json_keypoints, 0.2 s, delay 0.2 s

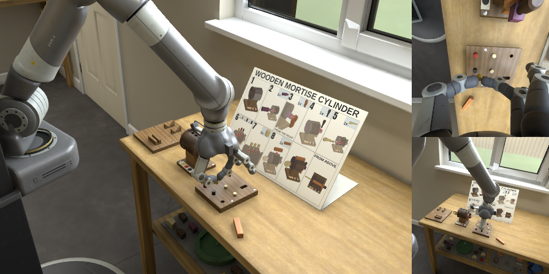R 385 -406 865, 5 -1 -100, 97 -22 5, 3, tips 0 -16 158, 30 103 172, 0 11 160, -30 106 171. Camera -364 -1014 1597, 64 56 -52, 66 -75 0
{"arm": {"points": [379.2, -404.3, 985.1, 374.1, -403.3, 864.7, 396.9, -408.4, 865.9], "thumb": [0.0, -15.6, 158.3], "index": [30.3, 103.2, 172.2], "middle": [0.0, 11.2, 160.2], "ring": [-30.3, 105.9, 170.6]}}

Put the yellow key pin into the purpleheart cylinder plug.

{"arm": {"points": [415.7, -331.9, 1037.3, 412.1, -331.0, 916.9, 431.6, -335.4, 918.0], "thumb": [0.0, -11.8, 156.3], "index": [30.3, 100.3, 173.3], "middle": [0.0, 6.1, 157.3], "ring": [-30.3, 101.0, 173.1]}}
